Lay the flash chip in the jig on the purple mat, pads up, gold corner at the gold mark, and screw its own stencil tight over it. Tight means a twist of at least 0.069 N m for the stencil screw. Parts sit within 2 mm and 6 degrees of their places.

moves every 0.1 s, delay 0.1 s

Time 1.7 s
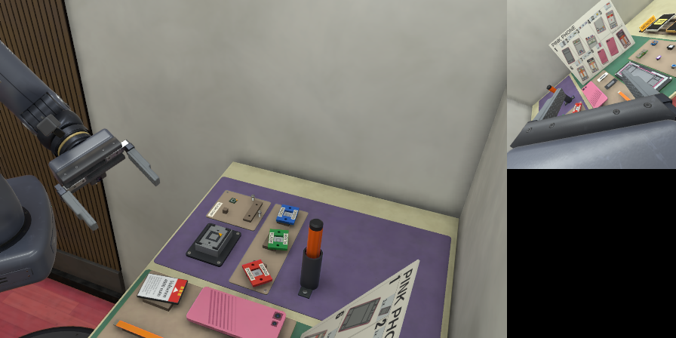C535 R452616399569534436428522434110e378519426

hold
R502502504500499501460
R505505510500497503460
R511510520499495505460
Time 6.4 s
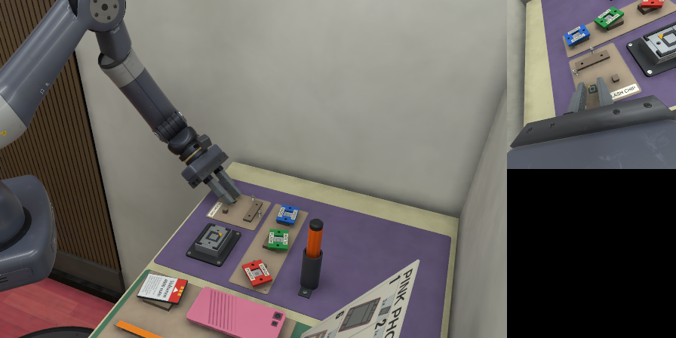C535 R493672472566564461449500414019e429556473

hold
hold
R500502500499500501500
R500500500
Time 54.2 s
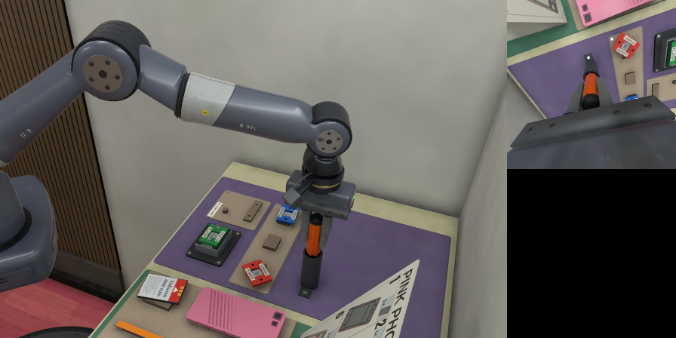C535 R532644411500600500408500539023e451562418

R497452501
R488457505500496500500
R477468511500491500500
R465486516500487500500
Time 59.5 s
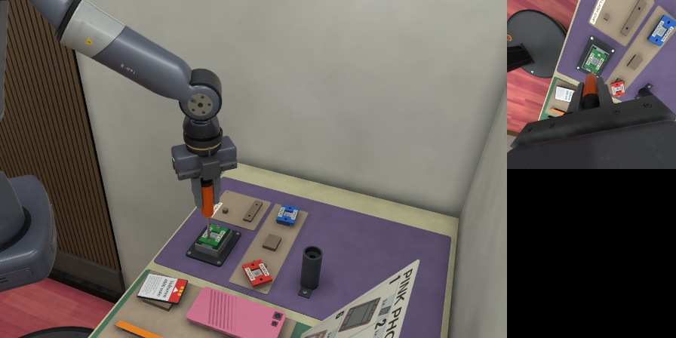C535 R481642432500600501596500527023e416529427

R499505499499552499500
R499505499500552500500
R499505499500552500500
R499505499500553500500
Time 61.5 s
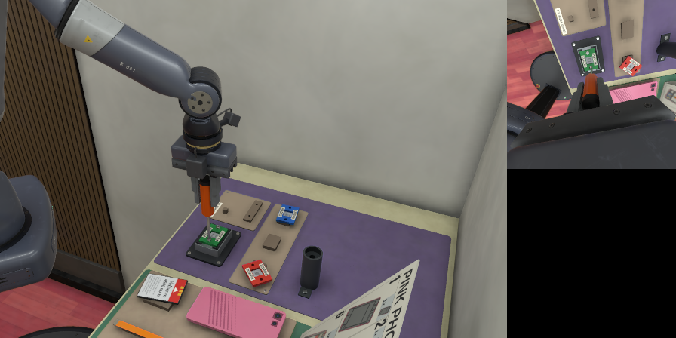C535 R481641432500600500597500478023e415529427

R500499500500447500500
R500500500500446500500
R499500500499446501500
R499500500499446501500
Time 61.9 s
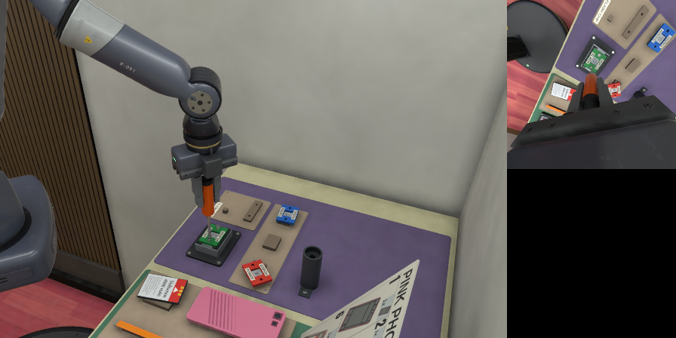C535 R481641432500600500584500555023e415529427

R500500500500447500500
R500499500500446500500
R500499500500446500500
R500500500500446500500
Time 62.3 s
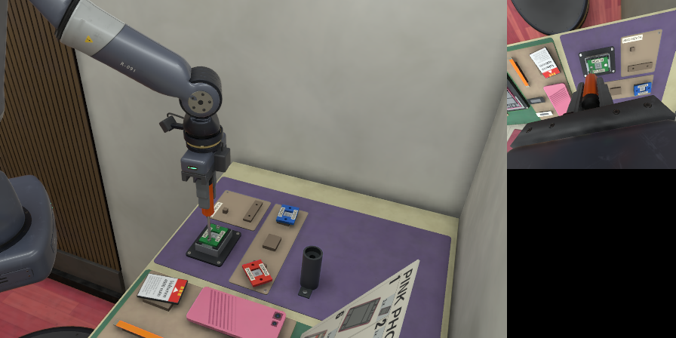C535 R481641432500600500519500598023e415529427

R499500500500446500500
R499499500499446500500
R499499500499446500500
R499500500499446501500
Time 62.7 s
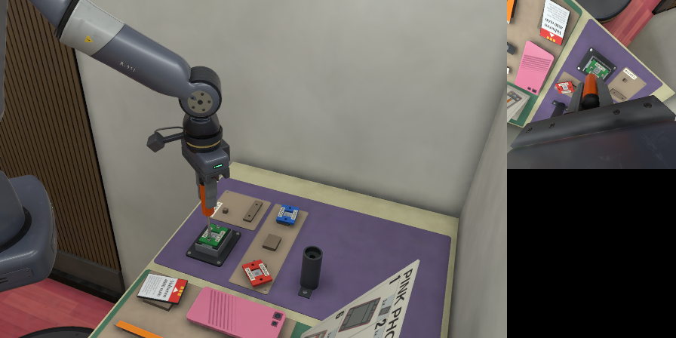C535 R481641432501600500442501582023e415529427

R499500500500446501500
R499500500500447500500
R499499499500446500500
R499499499500448500500
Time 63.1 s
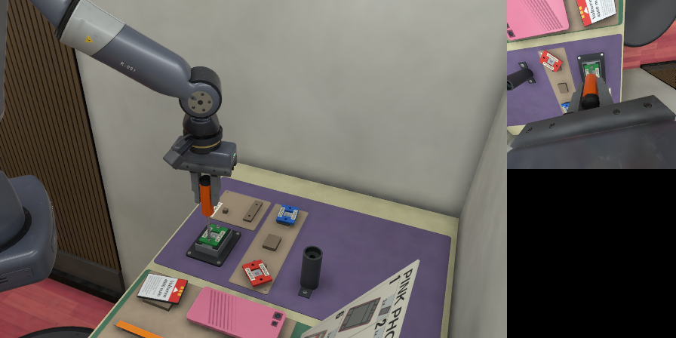C535 R481641432500600500401500515023e415529427

R500499500500455500500
R499500500499465500500
R499504500499480500500
R499507500500495500500
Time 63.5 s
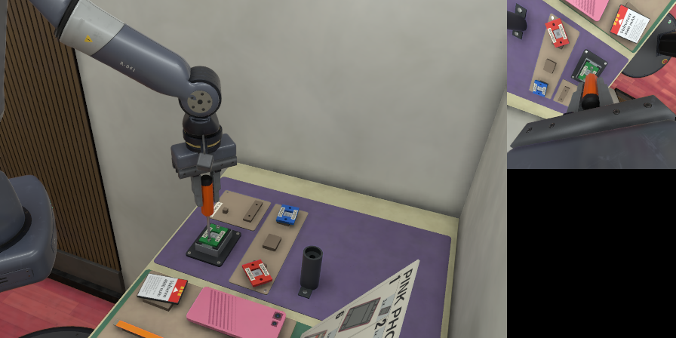C535 R481641432500600499410500456023e415529427

R500505500501512500500
R500505500501527500500
R500505500501541500500
R500505500500550499500
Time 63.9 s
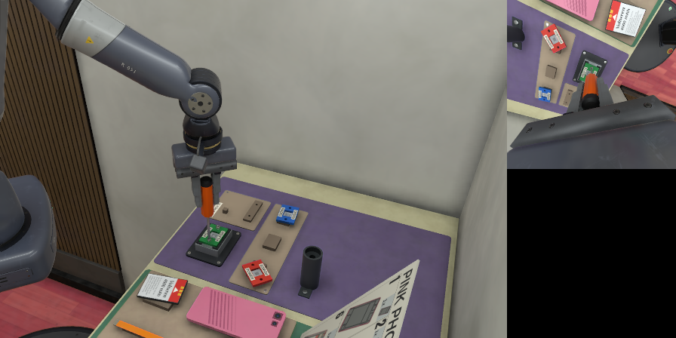C535 R481642432500600499402500479023e416529427

R500505500500555499500
R500505500501555499500
R501505499501555499500
R501505499501555499500
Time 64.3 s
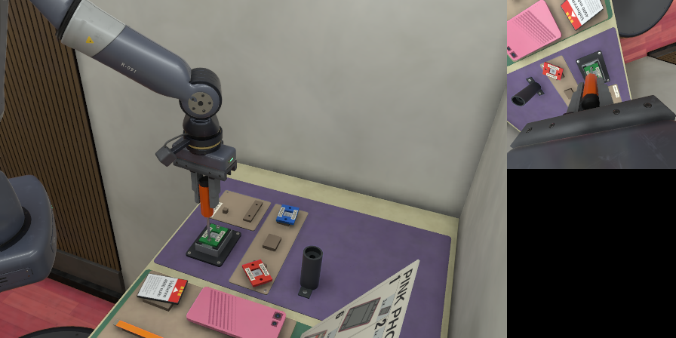C535 R481642432500600499416500555023e416529428

R501505499500555499500
R500505499500555499500
R500505499500555499500
R501505499500555499500
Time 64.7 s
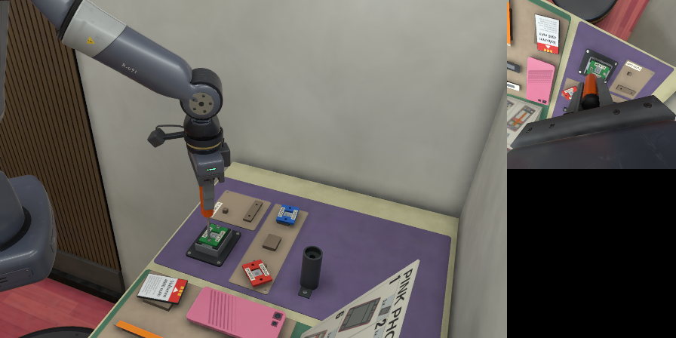C535 R481642432500600500482500598023e416529427

R501505499500555499500
R500505499500555499500
R500505499500555498500
R500505499500556499500
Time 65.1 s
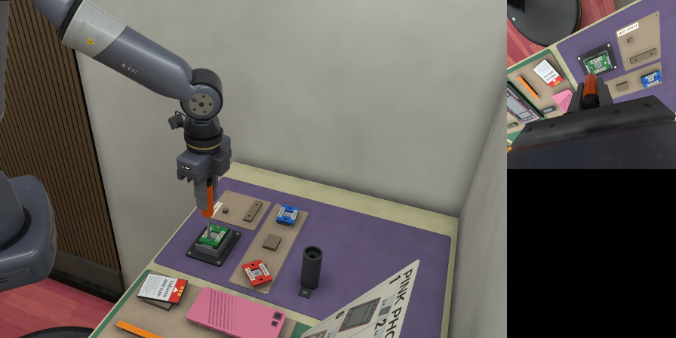C535 R481642432499600500558500582023e416529427

R500505499500556499500
R500505499500555499500
R500505499499555499500
R500505499499555499500
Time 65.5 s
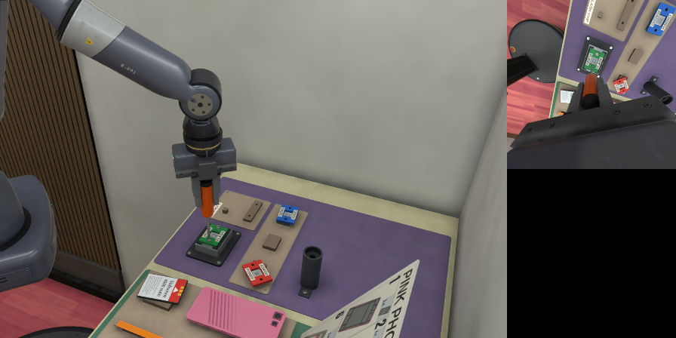C535 R481642432500600500599500514023e416529427

R500505499500555499500
R499505498500555499500
R499505499500555499500
R499505499499553500500
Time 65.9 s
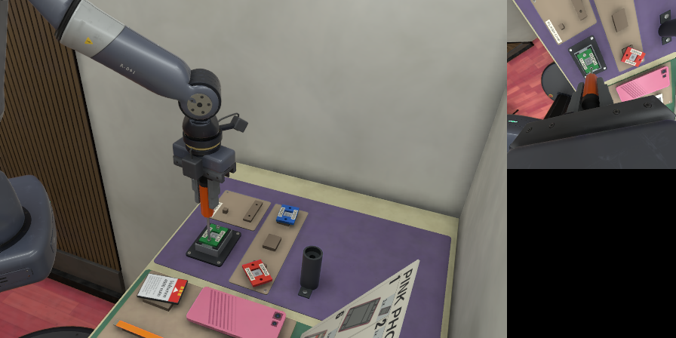C535 R480642432500600500579500438023e416529427

R500505499499546500500
R499505499500536500500
R499505499500521500500
hold
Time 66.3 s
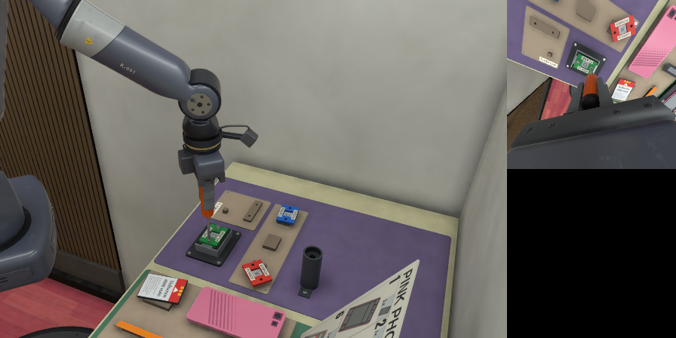C535 R481642432500600500530500405023e416529427

hold
R499500499499501500500
R499497499499499500500
R499496499500488500500
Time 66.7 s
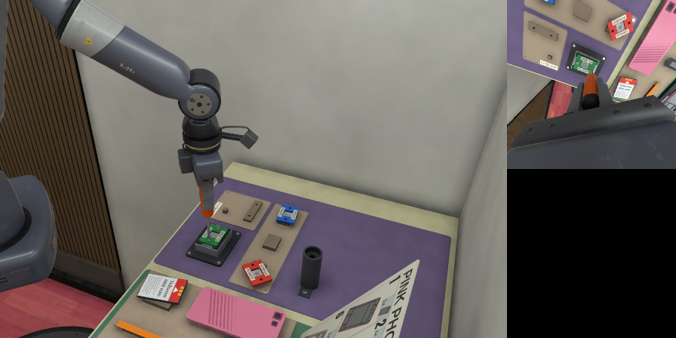C535 R480642432501600500528500404023e416529427

R499497499500473500500
R500499499499460501500
R500500499499451501500
R500500500500447500500
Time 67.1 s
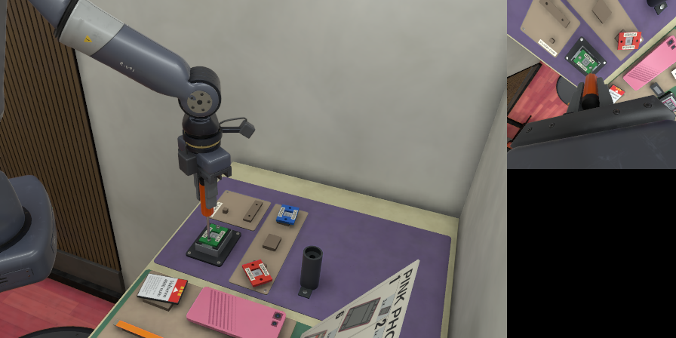C535 R481641432500600499567499426023e415529427

R500499500500446500500
R500499499500446500500
R500500499500447501500
R500500500500446501500
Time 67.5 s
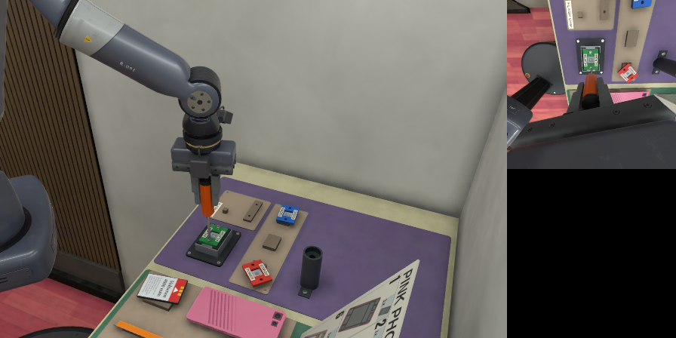C535 R481641432500600500600500498023e415529427

R500500500500446500500
R500499500500447500500
R500499500500447500500
R500500500500446500500
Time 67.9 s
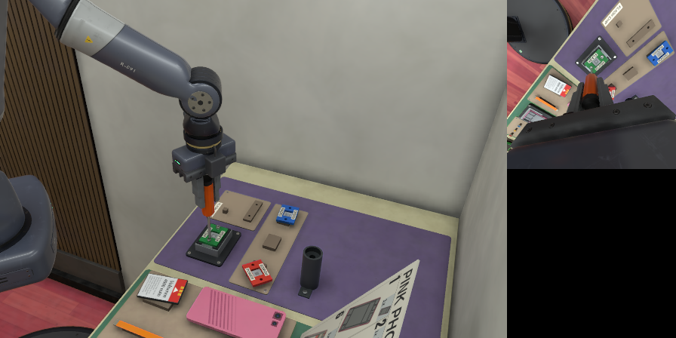C535 R481641432500600500571500570023e415529427

R499500500499446500500
R499500500499446501500
R499499500500446501500
R500499500500447500500
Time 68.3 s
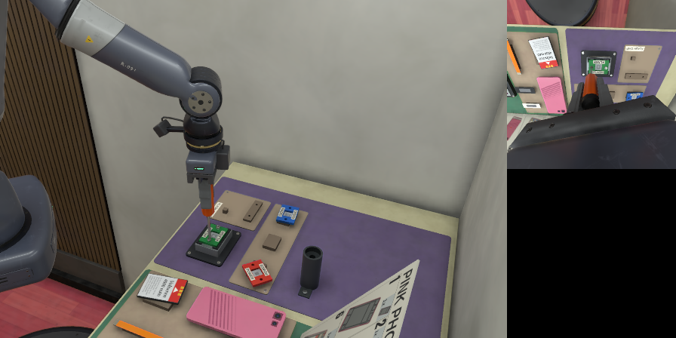C535 R481641432500600499499501600023e416529427

R500499500500446500500
R499500500499446500500
R499500500499446500500
R499499500500447500500
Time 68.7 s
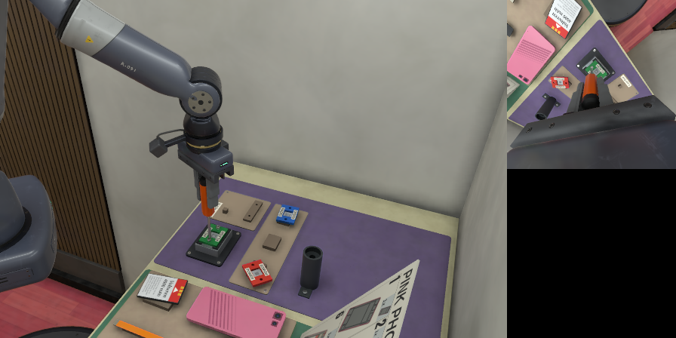C535 R481641432500600499427501568023e415529427

R499499500500446501500
R499500500500446501500
R499500500500447500500
R499499499500454500500
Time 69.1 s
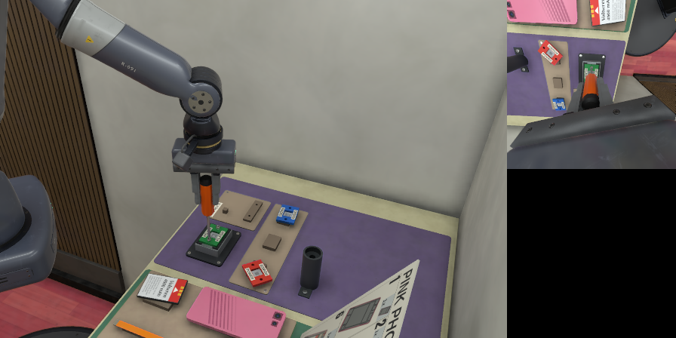C535 R481641432500600500400500495023e416529427

R499500499499465500500
R499504500500481500500
R499506500500496500500
R500505500500513500500
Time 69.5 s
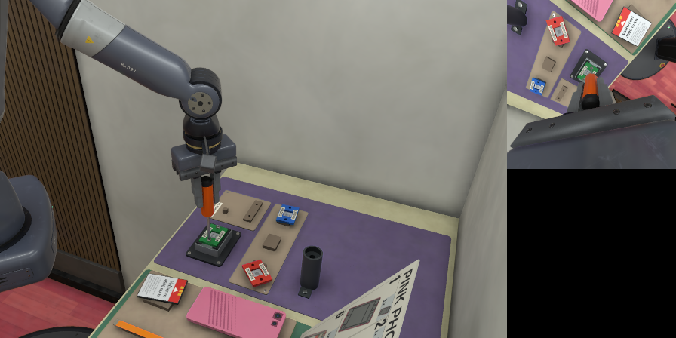C535 R481642432500600500411500454023e416529427

R500505500500527500500
R500505500501541499500
R500504500501550499500
R500504500501554499500
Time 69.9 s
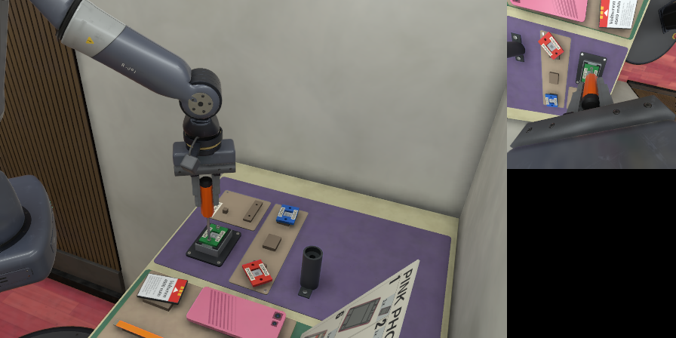C535 R481642432500600500400500498023e416529427

R501504500500555499500
R501504500500555499500
R501504499501555499500
R501504499501555499500
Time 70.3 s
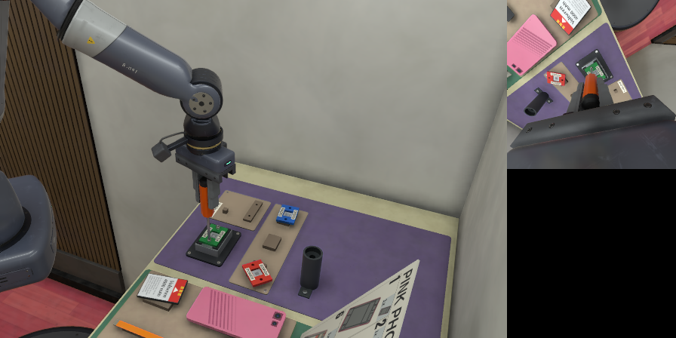C535 R481642432500600499429500570023e416529428

R501504499500556499500
R500504500500555499500
R500504499500555498500
R500504499500555498500
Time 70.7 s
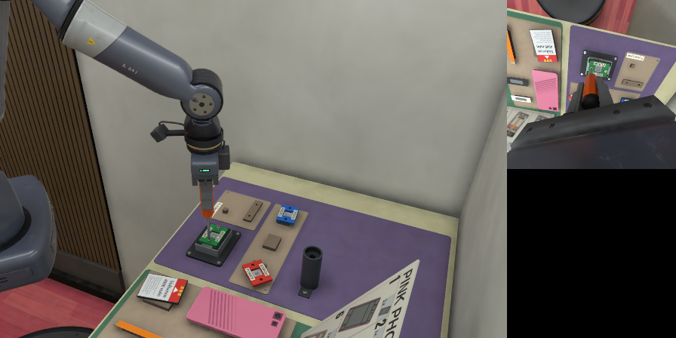C535 R481642432499600500502500600023e416529427

R501504499500555499500
R501504499500555499500
R500504499500556499500
R500504499500555499500
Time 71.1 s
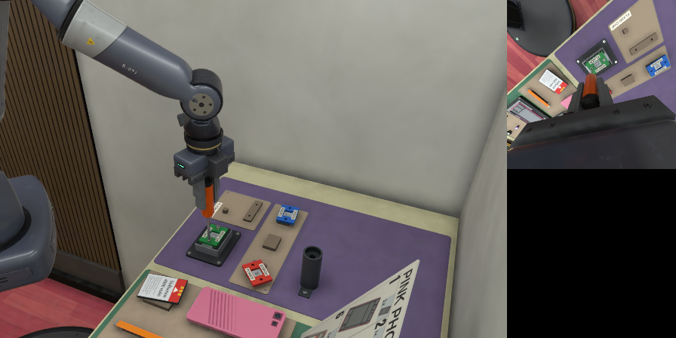C535 R481642432499600500574500567023e416529427

R500504499500555499500
R500504499499555499500
R500504499499556499500
R500504499500555499500
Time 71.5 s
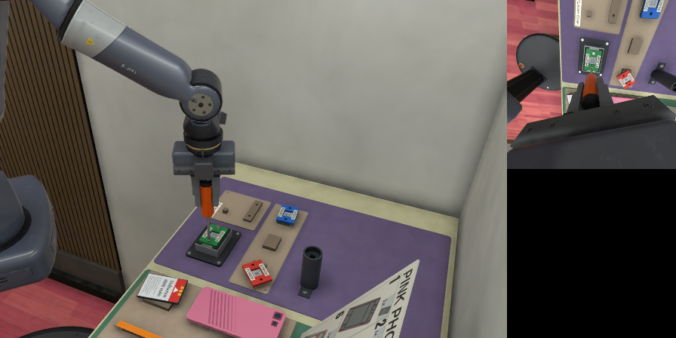C535 R481642432500600500600500493023e416529427

R499504498500555499500
R499504499500555499500
R499504499499554499500
R500504499499546500500
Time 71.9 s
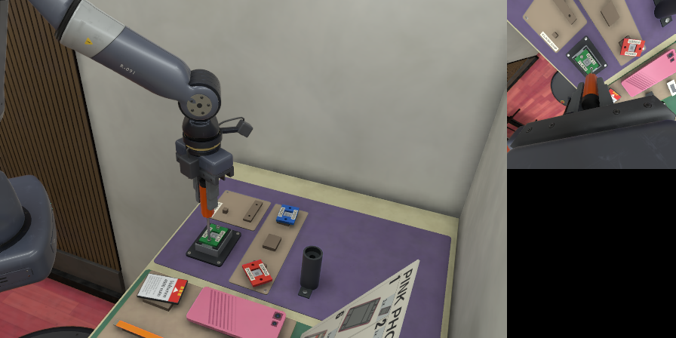C535 R480642432500600500563500423023e416529427

R500504499500536500500
R499504499500521500500
hold
R499504499499502500500
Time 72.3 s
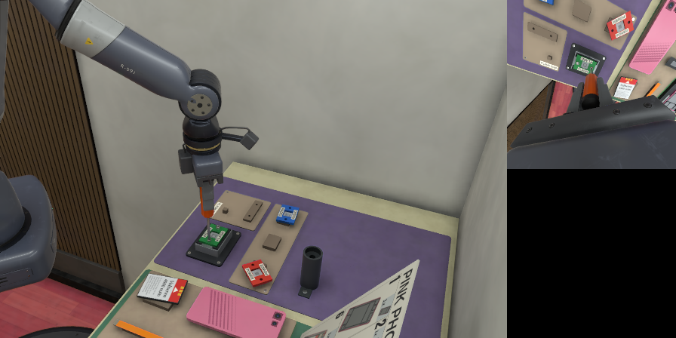C535 R481642432500600500526500403023e416529427

hold
hold
R499500499
R499497499500498500500
R499496499500487500500
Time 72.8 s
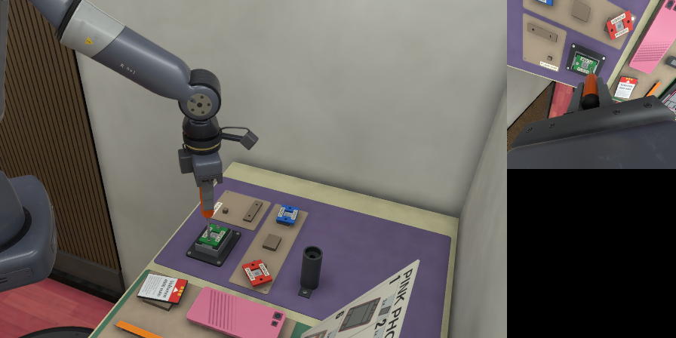C535 R481642432500600500526500403023e416529427

R500497499499474500500
R500499500499460500500
R500500500500451501500
R500500499500447501500
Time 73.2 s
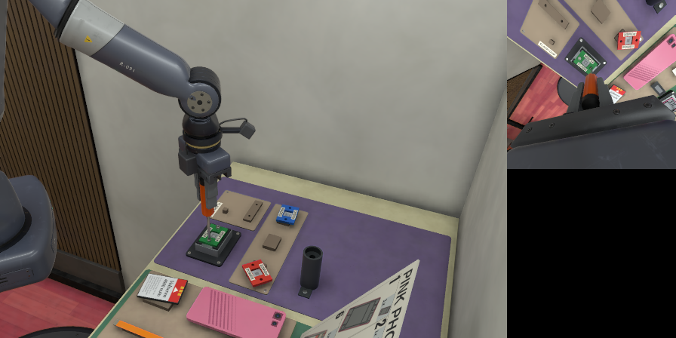C535 R481641432500600499566499425023e415529427

R500500499500446500500
R500499499500447500500
R499499499500446500500
R500500500500446500500
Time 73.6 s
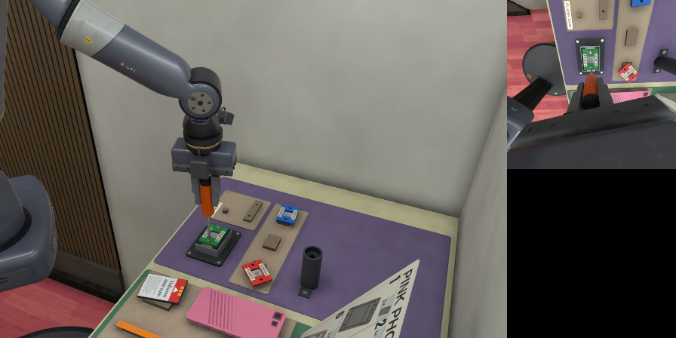C535 R481641432500600500600500495023e415529427

R500500500500446500500
R500499500499447501500
R499499500499447501500
R500500500500446500500
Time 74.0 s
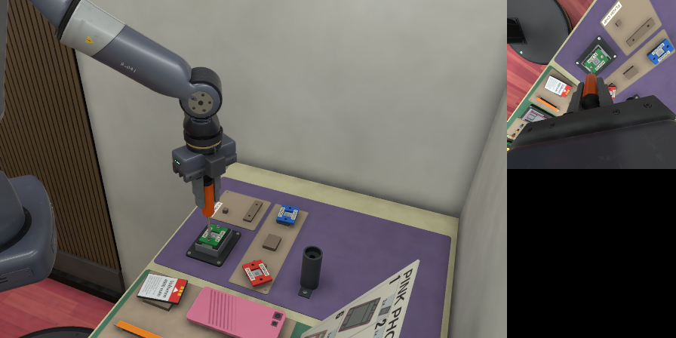C535 R481641432500600499573500568023e416529427

R500500500500446500500
R499499500500446500500
R499499500500446501500
R500500500499447501500
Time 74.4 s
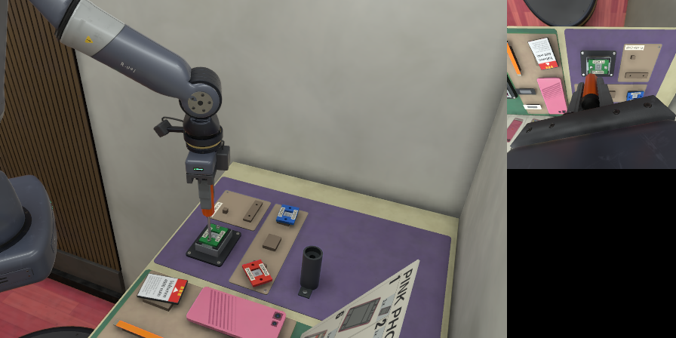C535 R481641432500600500501500600023e415529427

R500500500499446500500
R499499500500446500500
R499499500500446500500
R499500500500446500500
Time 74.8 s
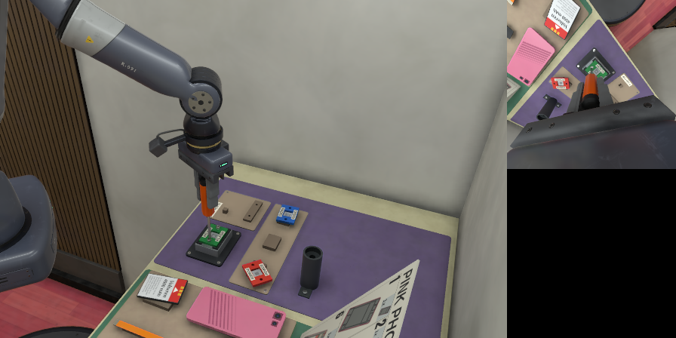C535 R481641432500600500428500569023e416529427

R499500500500447500500
R499499500499446501500
R499499500499447500500
R499500500500455500500
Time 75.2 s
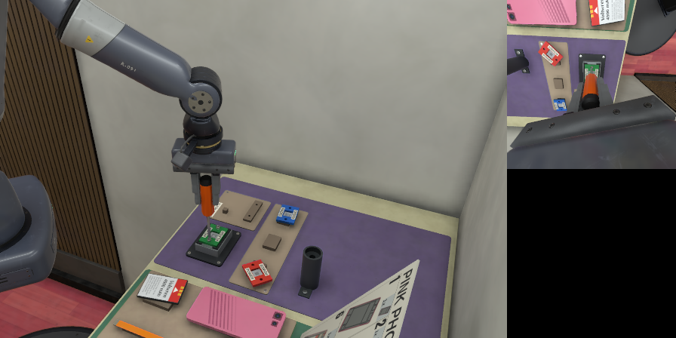C535 R481641432500600499400500497023e415529427

R499500499500466500500
R499503499500480500500
R499506500500495500500
R500505500500511500500
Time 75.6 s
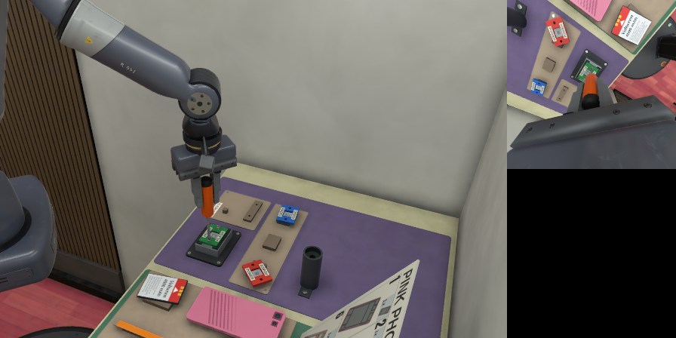C535 R480642432500600500410500456023e416529427

R500505500500523500500
R500505500501534500500
R500504500501543499500
R500504500500546499500
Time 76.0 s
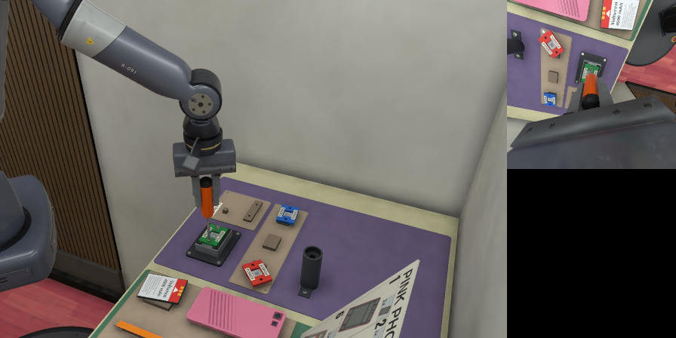C535 R481642432500600500400500493023e416529427

R501504500500547499500
R501504500501547499500
R501504499501547499500
R501504499501547499500
